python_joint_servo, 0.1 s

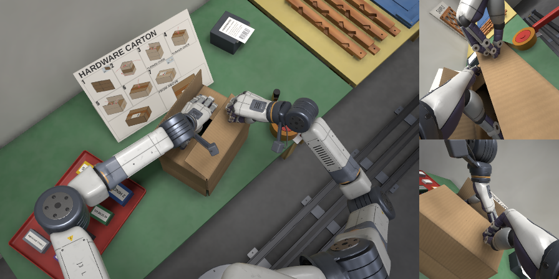R joints 17 39 -8 112 68 -59 -22, 552 -199 1035, 31 30 -90, 64 64 43, 0, tips 14 40 124, 21 48 125, 4 48 124, -13 51 121, -28 53 109. L joints 85 11 -99 83 63 -47 26, 585 -102 990, 12 8 -99, -56 83 0, 96, tips 13 36 107, 20 -130 107, 4 -131 107, -13 -130 105, -30 -123 86. Torso joints 778. Base. Camera 142 43 2030, 35 -14 -93, -39 -92 0
right.servo_j([0.292, 0.673, -0.146, 1.962, 1.191, -1.036, -0.392])
right.gripper.move(0.000)
right.move_thumb(0.014, 0.040, 0.124)
right.move_index(0.021, 0.048, 0.125)
right.move_middle(0.004, 0.048, 0.124)
right.move_ring(-0.013, 0.051, 0.121)
right.move_little(-0.028, 0.053, 0.109)
left.servo_j([1.475, 0.196, -1.727, 1.456, 1.092, -0.827, 0.446])
left.gripper.move(0.096)
left.move_thumb(0.013, 0.036, 0.107)
left.move_index(0.020, -0.130, 0.107)
left.move_middle(0.004, -0.131, 0.107)
left.move_ring(-0.013, -0.130, 0.105)
left.move_little(-0.030, -0.123, 0.086)
torso.move(0.778)
base.move(0.000, 0.000, 0.000)

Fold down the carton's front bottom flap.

right.servo_j([0.286, 0.664, -0.154, 1.877, 1.224, -1.004, -0.480])
right.move_thumb(0.015, 0.043, 0.123)
right.move_index(0.022, 0.051, 0.125)
right.move_ring(-0.013, 0.052, 0.121)
left.servo_j([1.468, 0.190, -1.731, 1.445, 1.096, -0.823, 0.439])
left.move_thumb(0.018, 0.036, 0.106)
left.move_index(0.023, -0.129, 0.108)
left.move_middle(0.006, -0.129, 0.110)
left.move_ring(-0.012, -0.130, 0.105)
left.move_little(-0.031, -0.125, 0.084)
